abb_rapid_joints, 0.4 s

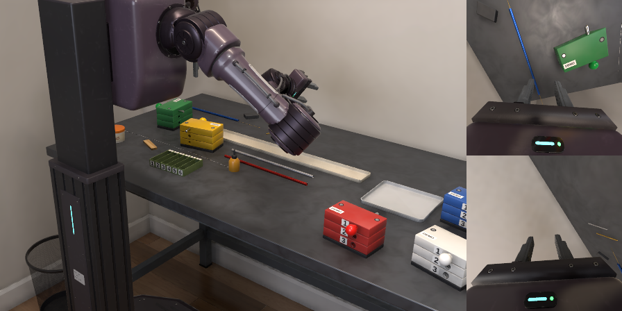R joints 7 56 -40 127 27 -49 -16, 552 -216 989, 94 -1 -35, -29 51 -81, 43. L joints 116 38 -134 83 -65 23 -155, 556 295 951, 0 0 -100, -95 30 0, 41. Torso joints 737. Base. Camera -856 -1112 1502, 70 59 -40, 65 -76 1
T_ROB_R: MoveAbsJ [6.7,56.2,-40.5,126.7,27.2,-49.0,-16.5], vmax, fine, tool0;
T_ROB_R: g_MoveTo 43.0;
T_ROB_L: MoveAbsJ [116.1,38.1,-134.1,83.1,-65.0,23.2,-155.5], vmax, fine, tool0;
T_ROB_L: g_MoveTo 41.1;
Set_torso [737.0];
Set_base [0.0,0.0,0.0];

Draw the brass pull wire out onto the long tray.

T_ROB_R: MoveAbsJ [16.5,36.6,-60.6,117.0,57.7,-39.4,-58.9], vmax, fine, tool0;
T_ROB_R: g_MoveTo 37.0;
T_ROB_L: MoveAbsJ [108.4,37.6,-132.4,67.1,-66.0,24.7,-154.6], vmax, fine, tool0;
T_ROB_L: g_MoveTo 34.1;
Set_base [-0.1,0.1,0.0];
